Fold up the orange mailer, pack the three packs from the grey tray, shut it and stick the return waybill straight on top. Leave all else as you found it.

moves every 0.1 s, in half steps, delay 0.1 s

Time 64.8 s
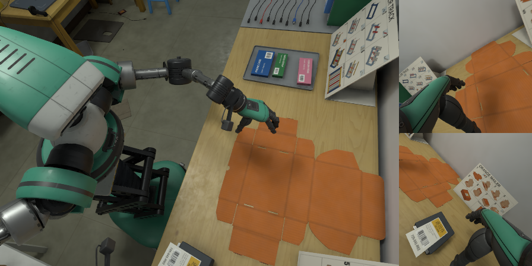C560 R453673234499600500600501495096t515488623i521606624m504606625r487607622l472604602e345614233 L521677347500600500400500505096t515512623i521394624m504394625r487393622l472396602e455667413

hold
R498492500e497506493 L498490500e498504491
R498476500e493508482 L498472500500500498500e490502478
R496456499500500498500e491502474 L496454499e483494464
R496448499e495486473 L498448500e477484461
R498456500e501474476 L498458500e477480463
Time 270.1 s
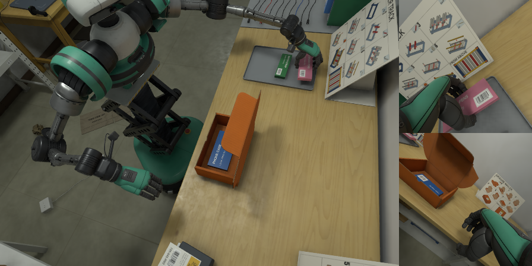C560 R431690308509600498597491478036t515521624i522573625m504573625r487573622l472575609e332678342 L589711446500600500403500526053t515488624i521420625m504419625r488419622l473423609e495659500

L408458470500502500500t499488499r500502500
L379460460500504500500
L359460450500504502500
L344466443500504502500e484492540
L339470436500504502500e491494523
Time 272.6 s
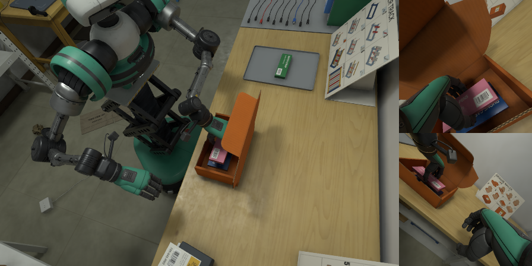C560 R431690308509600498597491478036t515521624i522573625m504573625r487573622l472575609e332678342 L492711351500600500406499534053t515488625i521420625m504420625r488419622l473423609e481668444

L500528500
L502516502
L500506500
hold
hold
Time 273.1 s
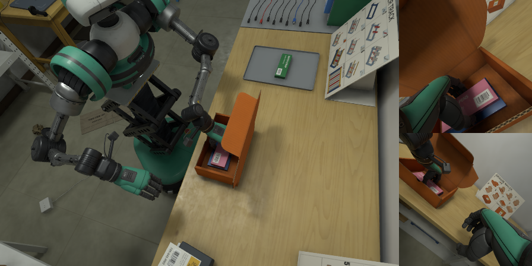C560 R430690308509600498597491478036t515521624i522573625m504573625r487573622l472575609e332678342 L492716351500600500406500534053t515488625i521420625m504420625r488419622l473423609e480670445

hold
Lt500494500i500503500m500502500r500501500
Lt500499500i500500501m500500501r500500501
Lt500501500i500499500m500499500r500499500l500499500
Lt500501500i500498500m500498500r500498500l500498500
Lt500502500i500498500m500497500r500497499l500497500
Lt500502500i500497500m500496500r500497500l500496500
Lt500506500i500492500m500492500r500494500l500489500
Lt500504500i500491500m500492500r500495500l501492500
Li500494500m500493500l501496500
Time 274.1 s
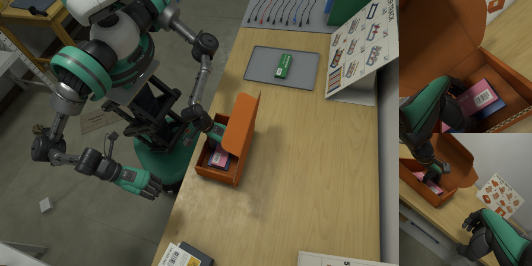C560 R430690308509600498597491478036t515521624i522573625m504573625r487573622l472575609e332678342 L492717351500600500406500534066t515494625i521413626m504414625r488413622l472413610e480670445

Li500500499m500498500l500498499
L500494502i500502500m500501500
L500488502m500502500
L499466504
L497436507l500501501
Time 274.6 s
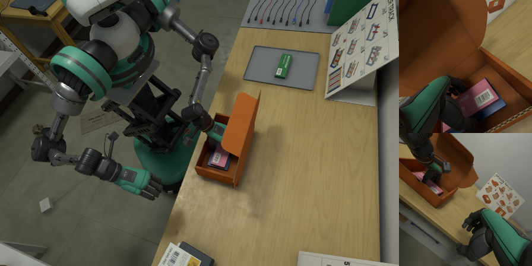C560 R431690308509600498597491478036t515521624i522573625m504573625r487573622l472575609e332678342 L492714351500600500406500534069t515495625i521412626m504411625r488411622l473409608e480669445

L504412531e529470520
L515408568l500500501e547472552
L530428606l500499500e555484586
L539458626e550500610
L545480635502500500500e541506624
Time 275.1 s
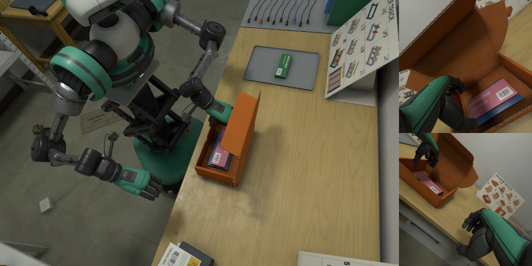C560 R430690308509600498597491478036t515521624i522573625m504573625r487573622l472575609e332678342 L495697366500600499406500534069t515495625i521412626m504411625r488411622l472410609e488665454

L547492637e531506634
L553496637e520498640
L560498634e507490642
L571500628e495484640
L580502622502502502500e486476634
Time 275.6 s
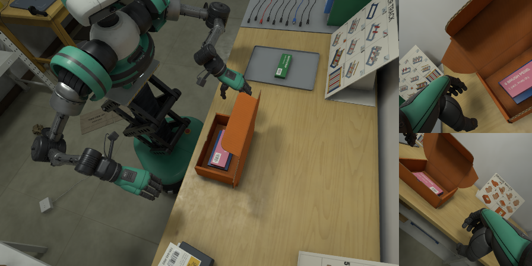C560 R431690308509600498597491478036t515521624i522573625m504573625r487573622l472575609e332678342 L508695399500600500406501534069t515495625i521412626m504411625r488411622l472409609e495665488

L588500611502504500500
L590500601
L588502593500502500500
L586506590500502500500
L585510586500502500500
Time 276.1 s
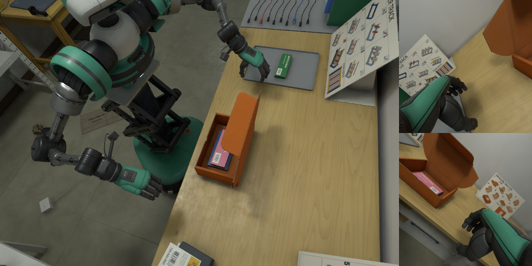C560 R431690308509600498597491478036t515521624i522573625m504573625r487573622l472575609e332678342 L529695425500600500407500537069t515495625i521412626m504411625r488411622l472409609e489658516

L586514584500502500500
L584518580500502500500
L583522577500502500500
L584522571e490486518
L583526567500502498500
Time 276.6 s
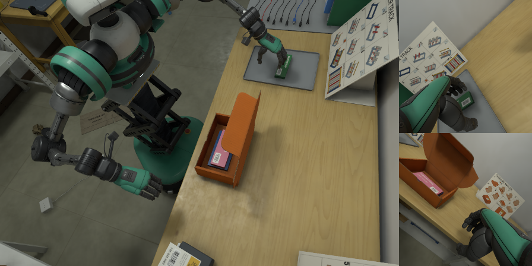C560 R431690308509600498597491478036t515521624i522573625m504573625r487573622l472575609e332678342 L550699446499600500408499539069t515495625i521412626m504411625r488411622l472409609e483654527

L582528559
L581532555500502500500
L564526539
L533514521
hold
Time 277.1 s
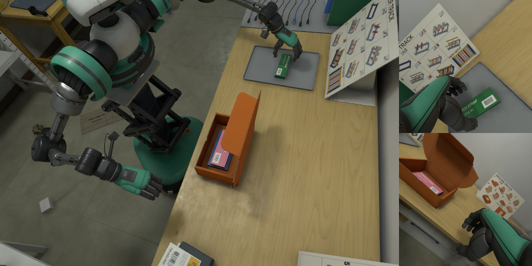C560 R431690308509600498597491478036t515521624i522573625m504573625r487573622l472575609e332678342 L569706459499600500408499540069t515495625i521412626m504411625r488411622l472409609e484655526

hold
hold
L498522500t500498500i500502500m500503500r500502500l500502500
L496546501500498500500i500501500m500501500
L496558501t501493500i500503500m500502500l500501500
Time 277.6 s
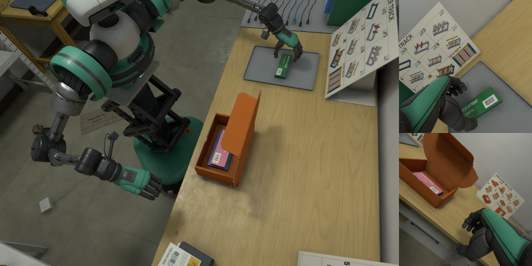C560 R431690308509600498597491478036t515521624i522573625m504573625r487573622l472575609e332678342 L569710459499600500408499540066t515494625i521413626m504413625r488413622l473411609e484656526

L498552502t501500500i500499500m500501500
L498538500t500496500i500502500m500502500
L498526500t500502500i500500499m500501500
L500514500i500501500
L500510500t500502500
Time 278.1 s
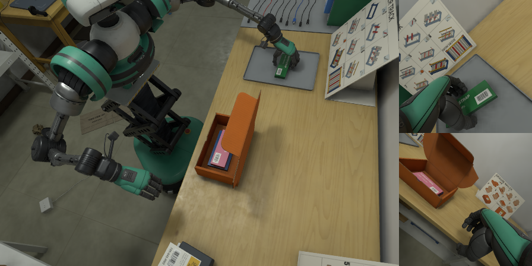C560 R431690308509600498597491478036t515521624i522573625m504573625r487573622l472575609e332678342 L568719459500600500408500539063t515492625i521414625m504414625r488413622l472411609e484659525

hold
hold
Lm500499500
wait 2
Lt500495500i500505500m500506501r500505500l500507500
Lt500490500i500510500m500511500r500511500l500512500
L500502500500498500500t500489500i500511500m500512500r500512500l500512500
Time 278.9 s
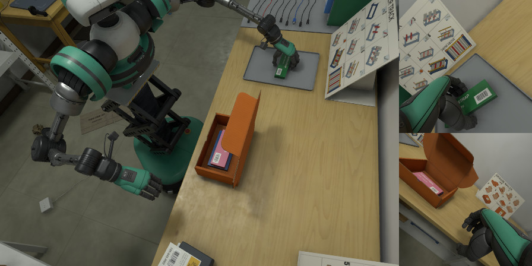C560 R430690308509600498597491478036t515521624i522573625m504573625r487573622l472575609e332678342 L568720459500600500408500539054t515488625i521419626m504419626r488418622l473419609e484659525

Lt500490500m500505500r500507500l500505500
L500502500500500500500t500502500i500506500r500505500l500504500
Lt500500499i500502499m500501499r500501500l500503500
L500502502t500494499i500503499m500503499r500501499l500503500
Lt500487498i500504499m500503499r500501499
Li500505500
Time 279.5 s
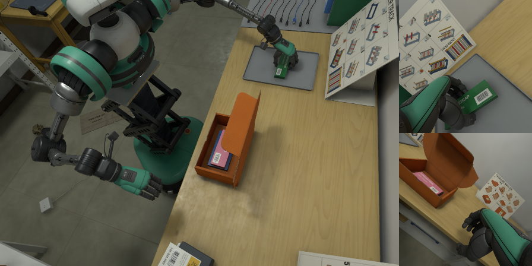C560 R431690308509600498597491478036t515521624i522573625m504573625r487573622l472575609e332678342 L568720459500600500408500539044t516484624i521424625m504425625r487425621l472427609e483659525

Lt500488498i500506499m500504499r500501500l500501500
Li500507499
Ll500501500
hold
L500500500
L500494500
L500486500
L500462498
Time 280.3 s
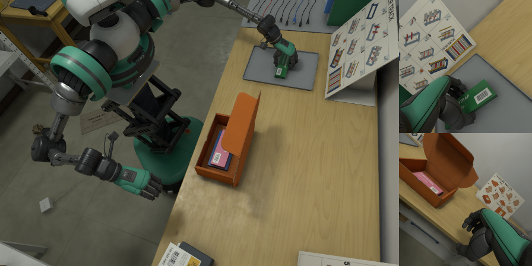C560 R431690308509600498597491478036t515521624i522573625m504573625r487573622l472575609e332678342 L568720459500600500408500539043t516483624i521425625m504425625r487425622l472429609e483659525

L498444498
L484436487
L465442473
L437446449e500478508
L411450426500498500500
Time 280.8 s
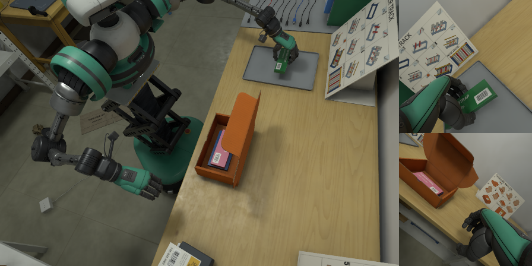C560 R431690308509600498597491478036t515521624i522573625m504573625r487573622l472575609e332678342 L564707456500600500408500539043t516483624i521425625m504425625r487425622l472429609e483654528

L386454404
L373460390500498502500
L368466383500496502500
L368472381
L378482383e538532412
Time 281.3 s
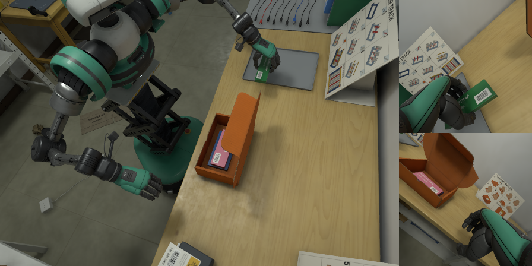C560 R430690308509600498597491478036t515521624i522573625m504573625r487573622l472575609e332678342 L535696430501600500407501536043t516483624i521425625m504425625r487425622l472429609e488658519

L390490387502498502500e536530397
L399496389e530530386
L408498386500498500500e520530376
L419500380500498500500e512524366
L431502374t499489499m500505500e503514360
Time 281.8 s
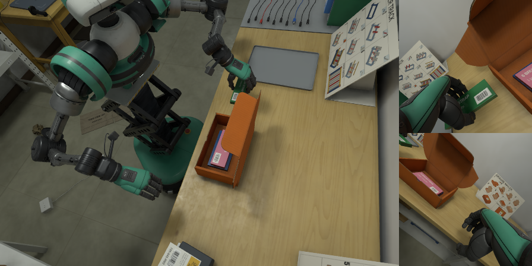C560 R431690308509600498597491478036t515521624i522573625m504573625r487573622l472575609e332678342 L512695405500600500406500535043t516483624i521425625m504425625r487425622l472429609e494664497

L442502368e493506358
L449502366e480500362
L454504369e470494370
L457506377e462490383
L464516391e458492402
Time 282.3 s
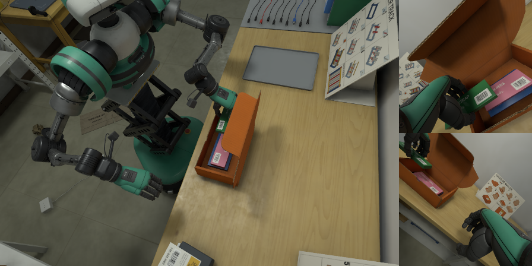C560 R431690308509600498597491478036t515521624i522573625m504573625r487573622l472575609e332678342 L496696369500600501406499534043t515484624i521425625m504425626r487425622l472429609e489664456

L473524407
L488550435
L502570460
L507570483
L505552495
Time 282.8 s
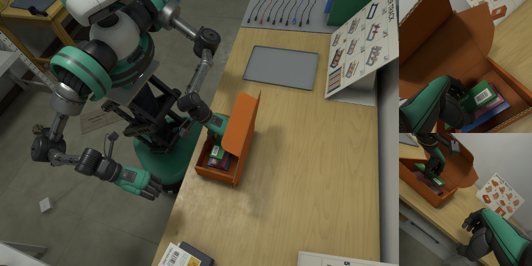C560 R430690308509600498597491478036t515521624i522573625m504573625r487573622l472575609e332678342 L492705351500600501406499534043t515484624i521425625m504425626r487425622l472429609e482665444

L502532500
L502520502
hold
hold
L500500500
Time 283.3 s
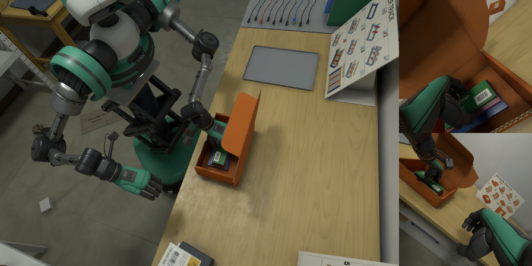C560 R431690308509600498597491478036t515521624i522573625m504573625r487573622l472575609e332678342 L492713351500600500406500534043t515484624i521425625m504425625r487425622l472429609e480669444

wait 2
Lt500494499i500503500m500502499
Lt500499500i500501500m500501500r500500501
Lt500501500i500499500m500499500r500499500l500499500
L500498500t500501500i500498500m500498500r500498500l500498500
Lt500502500i500497500m500497500r500497499l500497500
Lt500502500i500497500m500497500r500496500l500496500
Lt500505500i500494500m500493500r500493500l500490500
Lt500503500l501491500
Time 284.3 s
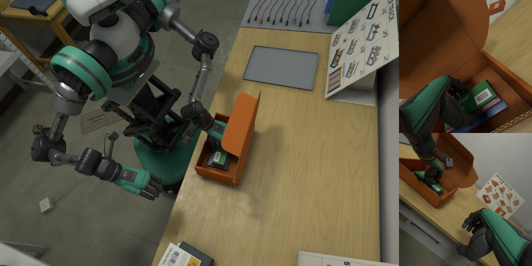C560 R431690308509600498597491478036t515521624i522573625m504573625r487573622l472575609e332678342 L492713351500600500406500534051t515487625i521421625m504422625r487421622l472424609e480668444

hold
Ll500496500
L500496502
L500490502
L495468505e510486502
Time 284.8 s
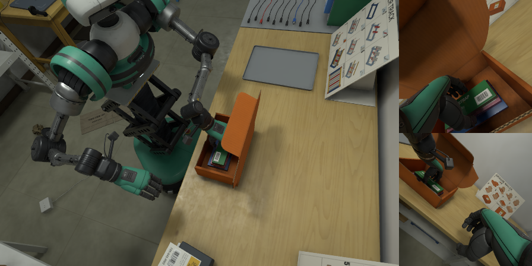C560 R431690308509600498597491478036t515521624i522573625m504573625r487573622l472575609e332678342 L492712351500600500406500534058t515490625i521417625m504416625r487416622l472414609e480668444

L486438511e516476503
L477420526e520476512
L471420543e522482521
L467430567e531484539
L464440593e548466558
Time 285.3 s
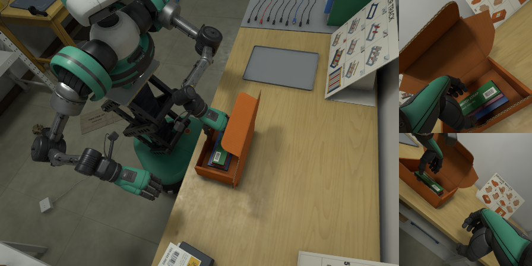C560 R431690308509600498597491478036t515521624i522573625m504573625r487573622l472575609e332678342 L487697357500600500406500534058t515490625i521417625m504416625r487416622l472414609e484664447

L469456588e546456558
L483478554e526468534
hold
hold
hold
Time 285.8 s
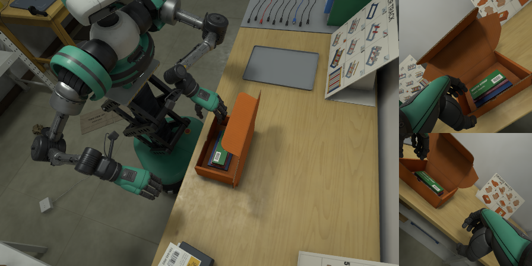C560 R430690308509600498597491478036t515521624i522573625m504573625r487573622l472575609e332678342 L482689370500600500406500534058t515490625i521417625m504416625r487416622l472414609e492658456

hold
B499496502
B497488505
L498500500 B495477509
B494468513
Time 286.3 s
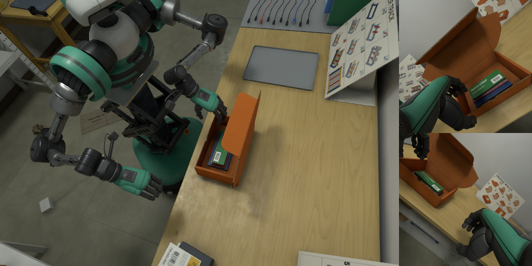C560 R430690307508600498597491479036t515521624i522573625m504573625r487573622l472575609e331678341 L482689370499600500406500533058t515490625i521417625m504416625r487416622l472414609e490658455

B493461516
B492456518
B490453520
B490451521
B490451521
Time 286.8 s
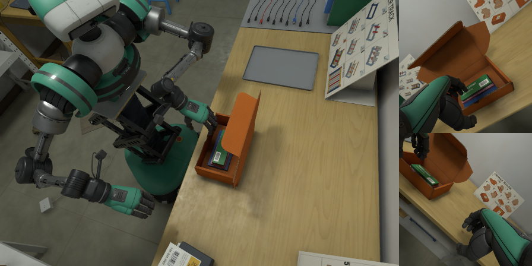C560 R424690291509600499599491485036t515521624i522573625m504573625r487573622l472575609e323678317 L471690357500600500404500527058t515490625i521417625m504416625r487416622l472414609e474658443

B491452519
B492456518
B493462515
B494470513
B495479509
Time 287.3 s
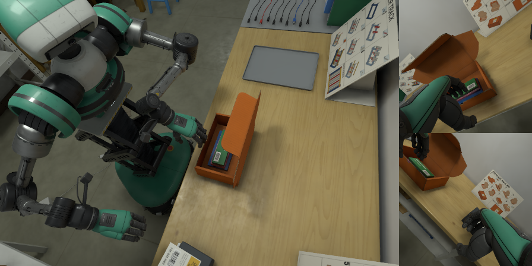C560 R420691277509600499599491491036t515521624i522573625m504573625r487573622l472575609e318678300 L463690345500600500402500522058t515490625i521417625m504416625r487416622l472414609e462658433

B497489505
hold
hold
hold
hold
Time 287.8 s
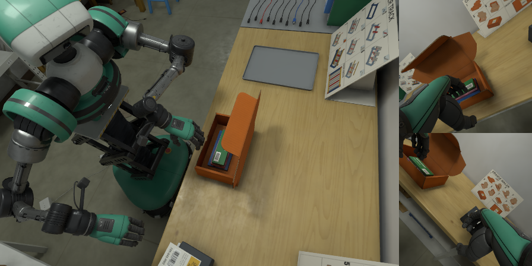C560 R419690275509600499599491492036t515521624i522573625m504573625r487573622l472575609e317678294 L462690344500600500402500520058t515490625i521417625m504416625r487416622l472414609e458658430

hold
R531494506513506496500 L523494527489498502500t500497500i500503500m500503500r500503500l500502500
R566488515526512491500 L550492559477496502500t500491500i500508500m500508500r500508500l500508500
R593482522535518488500 L572490581469494504500t500498500i500501500m500501500r500506500l500506500
R601482526537520487500 L573490586467494504500t500494500i500503500m500501500r500506500l500506500e498514638
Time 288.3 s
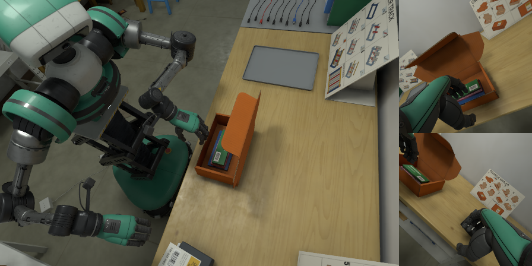C560 R430689278513598513598489484036t515521624i522572625m504572625r487573622l472575609e323675288 L469688352499599488402501518048t515485625i521422625m504421625r487422622l472421609e460660445

R603482524540520485500 L573488586467494504500t500497500i500504500m500504500l500502500e487508642
R602484522540520483500 L571488585465494503500t500496500r500504500l500504500e473504639
R602484522542520484500 L571488585464492505500t500496500i500504500m500505500e462502633
R603484524542520484500e573516490 L573488586464492505500m500501500e453494625
R603484526542520484500e581536504 L575490584464492505500t500492499i500504500m500502500
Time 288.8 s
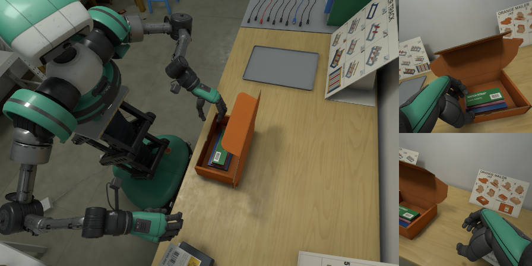C560 R456684285528586542592488463036t515521624i522572625m504572625r487573622l472575609e339672280 L487685372497591458401502512038t515480625i521427625m504426625r487427622l472425609e453661479

R603486526542520486500e584546516 L578490582463494503500t500498500i500501500
R603486526540522485500 L578490578463494503500t500501500
R603486526540522485500 L581488575460492505500
R603488528540520483500 L585490567458492506500
R601488528540520485500 L591488558458492504500
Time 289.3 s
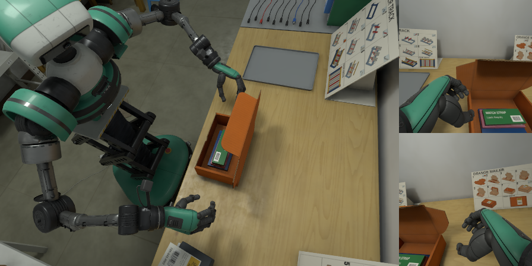C560 R479681291544567560584493446036t515521624i522572625m504572625r487573622l472575609e356680284 L505682389497575434400502506035t515478624i521428625m504427625r487427622l472425609e442657496

R589490525535518486500 L598486540458492504500
R573492520529514489500 L598484519461492503500
R542496512518510493500 L585488494467492504500
R517496505 L566490476477494502500
L535494476487498502500
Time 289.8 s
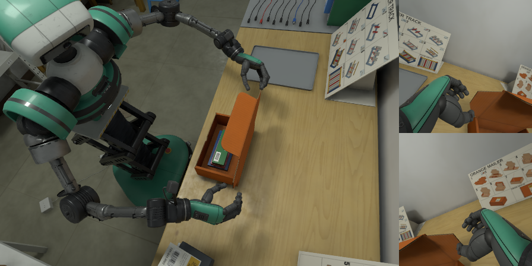C560 R497678297556547568577501436036t515521624i522572625m504572625r487573622l472575609e372686293 L529678394500549413400500500036t515478624i521428625m504427625r487427622l472425609e442660494

L513496486
hold
hold
hold
R503500515 L493498484500496500500
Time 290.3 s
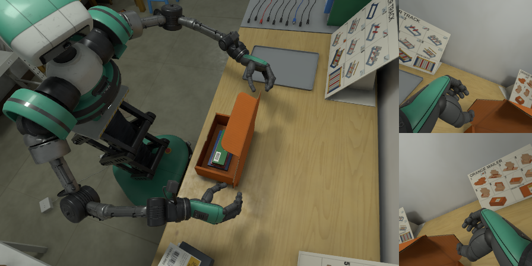C560 R497678297557547568577500436036t515521624i522572625m504572625r487573622l472575609e372686293 L531677392500547412400499500036t515478624i521428625m504427625r487427622l472425609e444661492

R506500530 L487498471500494500500
R511500537 L483500464e506506489
R512500533 L486500469e509504487
R509498526 L491498474
R504498519 L494500480
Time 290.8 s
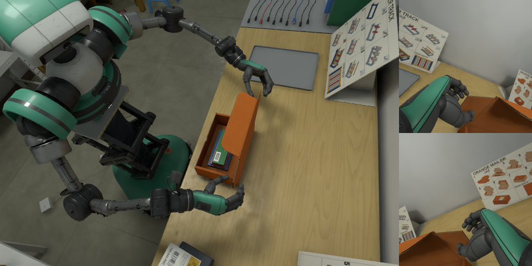C560 R499678304557547568577500436036t515521624i522572625m504572625r487573622l472575609e374688295 L528677385502547412400500497036t515478624i521428625m504427625r487427622l472425609e445663489

hold
R501500504
hold
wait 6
Rt500504500i499496500m500495500r500494500l500495500 Lt500495500i500505500m500505500r500505500l500504500
hold
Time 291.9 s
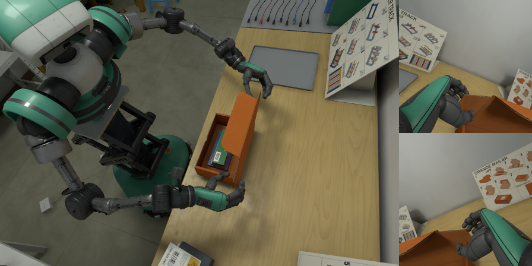C560 R500678305557547568577500436036t515521624i521572625m504572625r487573622l472575609e375688296 L528677384502547412400499497035t515478624i521428625m504428625r487428622l472426609e445663489

Ri500496500m500495500r500494500l500495500 Lt500495500i500505500m500505500r500505500l500505500
Rt500503500i500496500m500495500r500494500l500495500 Lt500495500i500505500m500505500r500505500l500505500
Rt500503500i500496500m500495500r500494500l500495500 Lt500496500i500505500m500505500r500505500l500505500
Ri500496500m500495500r500494500l500495500 Lt500496500i500505500m500505500r500505500l500505500
Rt500503500i500496500m500495500r500494500l500495500 Lt500496500i500506500m500505500r500505500l500506500
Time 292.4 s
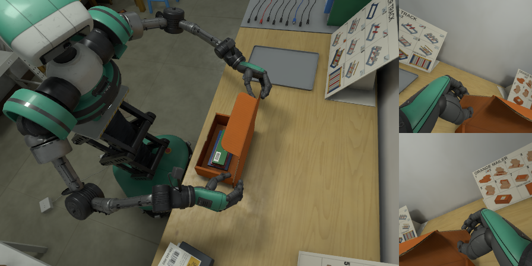C560 R500678305557547568577500436022t515527624i521565625m504563625r487562622l472566609e375688296 L528677384502547412400499497019t515470624i521437626m504436625r487436622l472434609e445663489

Rt500503500i500496500m500495500r500494500l500495500 Lt500495500i500506500m500505500r500506500l500506500
Rt499504500i500495500m500495500r500494499l500495500 Lt500495500i500506500m500505500r500501500l500506500
Rt499504500i500495500m500495500r500494499l500495500 Lt500495500i500506500m500506500r500499500l500506500
Rt500504500i500495500m500494500l500495500 Lt500495500i500506500m500506500l500506500
Rt500504500i500495500m500494500r501500500l500495500 Lt500495500m500506500l501505500
